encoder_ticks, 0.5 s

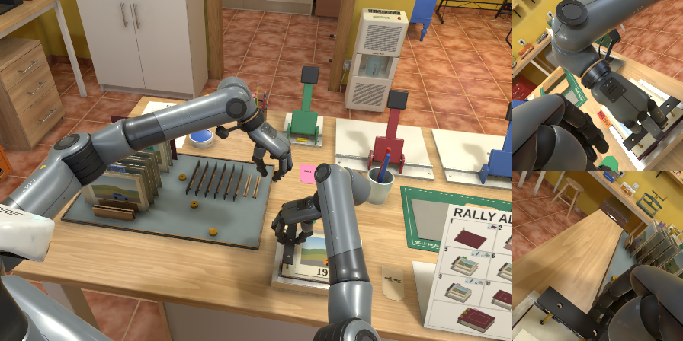R joints 60 36 -35 70 99 -95 -72, 615 -102 92, -1 6 -100, -36 93 6, 20, tips 17 28 123, 25 65 125, 6 65 124, -13 42 57. L joints 85 37 -56 70 100 -73 -27, 669 -5 228, 2 3 -100, -25 97 3, 13, tips 16 -32 123, 25 -62 125, 6 -61 124, -13 -40 67. Torso joints 555. Base. Camera 12 -329 870, 66 37 -65, 50 -86 3
2730,2454,1645,2850,3179,972,1234,20,17,28,123,25,65,125,6,65,124,-13,42,57,3021,2464,1406,2840,3189,1216,1742,13,16,-32,123,25,-62,125,6,-61,124,-13,-40,67,555,0,0,2048

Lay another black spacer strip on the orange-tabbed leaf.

2727,2453,1645,2849,3177,975,1231,5,18,37,122,25,61,124,6,61,123,-13,41,57,3021,2464,1406,2840,3189,1216,1742,13,17,-32,123,25,-62,125,6,-61,124,-13,-40,66,555,0,0,2048
